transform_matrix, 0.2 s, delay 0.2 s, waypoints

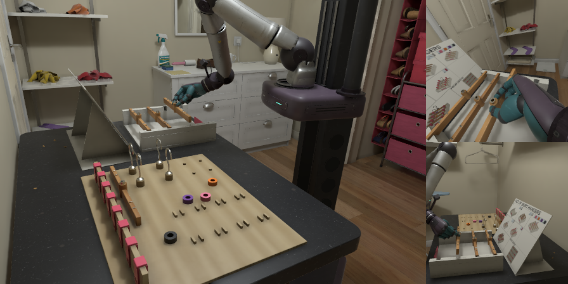R 430 -302 872, 72 32 -62, 39 -92 -3, 8, tips 15 31 124, 15 61 125, 7 45 63, -10 43 56, -22 41 51. Base. Camera 649 987 1223, -27 -89 -37, -96 28 3
matrix: 0.580 0.390 0.715 0.430 0.224 -0.921 0.320 -0.302 0.783 -0.025 -0.621 0.872; gripper: 0.008; thumb: 0.015 0.031 0.124; index: 0.015 0.061 0.125; middle: 0.007 0.045 0.063; ring: -0.010 0.043 0.056; little: -0.022 0.041 0.051
base: 0.000 0.000 0.000

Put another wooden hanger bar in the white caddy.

matrix: 0.502 0.391 0.771 0.429 0.190 -0.920 0.343 -0.304 0.844 -0.025 -0.536 0.862; gripper: 0.000; thumb: 0.016 0.041 0.121; index: 0.017 0.051 0.122; middle: 0.007 0.044 0.064; ring: -0.011 0.042 0.056; little: -0.021 0.041 0.051
